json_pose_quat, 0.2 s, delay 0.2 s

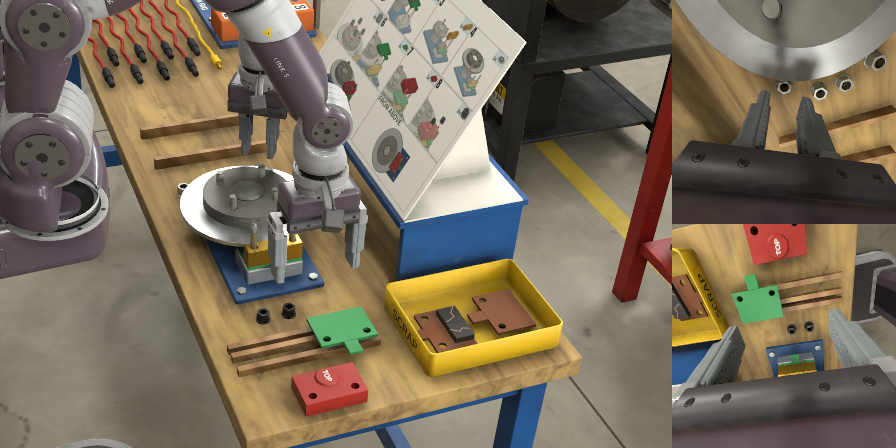R 374 -279 161, 0 0 -100, -100 4 0, 94. L 448 126 81, 0 1 -100, -83 56 1, 31. Base. Camera -112 -1325 1070, 35 72 -59, 91 -40 6
{"right": {"position": [0.374, -0.279, 0.161], "rotation": [0.001, -0.692, 0.722, 0.000], "gripper": 0.094}, "left": {"position": [0.448, 0.126, 0.081], "rotation": [0.001, -0.470, 0.882, 0.003], "gripper": 0.031}, "base": [0.000, 0.000, 0.000]}

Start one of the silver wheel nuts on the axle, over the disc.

{"left": {"position": [0.448, 0.127, 0.038], "rotation": [0.002, -0.514, 0.858, 0.002]}}
